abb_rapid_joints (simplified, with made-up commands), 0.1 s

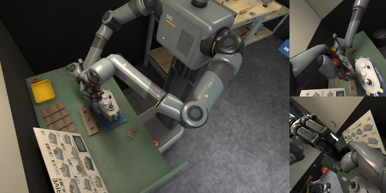R joints 28 49 -59 71 -11 63 143, 499 -93 1082, -53 85 0, 85 53 0, 4, tips 17 36 123, 24 57 125, 6 57 125, -14 57 121. L joints 62 32 -60 103 72 -61 -3, 514 -113 1138, 0 0 -100, -18 98 0, 23, tips 19 -27 124, 25 -68 125, 6 -65 124, -13 -42 57. Torso joints 843. Base. Camera 698 392 1807, -42 -39 -82, -77 63 10
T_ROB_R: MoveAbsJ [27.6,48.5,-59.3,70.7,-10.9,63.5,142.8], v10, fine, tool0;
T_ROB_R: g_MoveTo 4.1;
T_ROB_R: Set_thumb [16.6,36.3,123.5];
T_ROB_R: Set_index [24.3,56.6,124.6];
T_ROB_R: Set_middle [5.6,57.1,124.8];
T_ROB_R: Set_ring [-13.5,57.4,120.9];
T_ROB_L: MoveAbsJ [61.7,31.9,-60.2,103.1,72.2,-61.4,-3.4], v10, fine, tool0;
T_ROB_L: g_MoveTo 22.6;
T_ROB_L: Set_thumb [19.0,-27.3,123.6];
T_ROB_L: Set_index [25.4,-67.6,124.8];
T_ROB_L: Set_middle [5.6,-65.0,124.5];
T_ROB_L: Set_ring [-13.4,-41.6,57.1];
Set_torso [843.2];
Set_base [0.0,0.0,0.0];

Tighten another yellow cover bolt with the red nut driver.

T_ROB_R: MoveAbsJ [27.6,48.5,-59.3,70.7,-10.9,63.4,142.8], v10, fine, tool0;
T_ROB_R: Set_thumb [16.8,37.0,123.4];
T_ROB_R: Set_index [24.3,57.1,124.3];
T_ROB_R: Set_middle [5.6,57.4,124.7];
T_ROB_R: Set_ring [-13.9,57.7,120.9];
T_ROB_L: MoveAbsJ [61.7,31.9,-60.2,102.9,72.5,-61.4,-3.9], v10, fine, tool0;
T_ROB_L: g_MoveTo 8.4;
T_ROB_L: Set_thumb [17.9,-31.2,122.6];
T_ROB_L: Set_index [25.4,-64.6,123.8];
T_ROB_L: Set_middle [5.6,-63.0,123.5];
T_ROB_L: Set_ring [-13.2,-41.2,57.3];
